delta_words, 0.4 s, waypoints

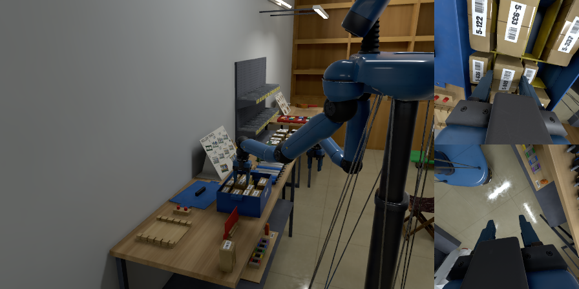R 566 713 1783, 0 100 1, -70 -1 71, 53. L 118 723 1630, -4 100 2, 94 5 -34, 59. Base. Camera 1700, -1 30 95, 100 2 0

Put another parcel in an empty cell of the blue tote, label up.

R right 0 L left 1 down 12 away 1 tipnear 1 open 15 B500500500
